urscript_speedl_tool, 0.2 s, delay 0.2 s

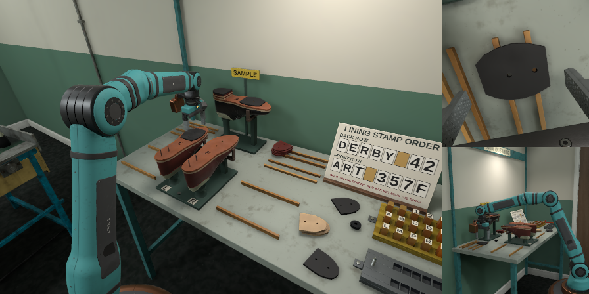R -160 548 1095, 0 100 0, -58 0 -82, 105. Camera 611, -4 52 85, 100 7 0

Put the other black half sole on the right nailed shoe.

speedl(in_tool([0.003, -0.007, 0.076, -0.06, -0.02, 0.04]), a=5)
rq_move(12)
